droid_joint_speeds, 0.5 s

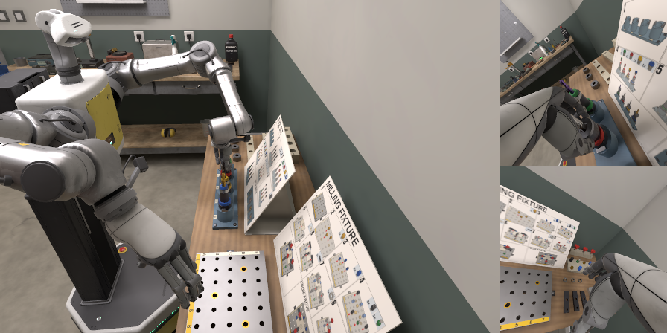R joints 45 133 -61 109 -82 44 -141, 412 -618 294, 0 0 -100, 81 -59 0, 104, tips 9 -10 133, 25 112 135, 7 113 135, -11 113 131. L joints 105 18 -105 80 -75 98 -10, 521 -4 127, 0 0 -100, 8 -100 0, 33, tips 15 -26 134, 26 -76 135, 6 -75 135, -11 -71 131. Torso joints 688. Base. Camera 524 -953 735, 8 83 -55, 100 -10 0

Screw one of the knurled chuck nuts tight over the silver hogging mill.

[0.00, 0.00, 0.00, 0.00, 0.00, 0.00, 0.00, 0.00, 0.000, 0.000, 0.000, 0.000, 0.000, 0.000, 0.000, 0.000, 0.000, 0.000, 0.000, 0.000, 0.17, 0.24, 0.00, 0.78, -0.92, -0.57, -1.10, 0.82, 0.000, 0.000, 0.000, 0.000, 0.000, 0.000, 0.000, 0.000, 0.000, 0.000, 0.000, 0.000, 0.000, 0.000, 0.000, 0.000]
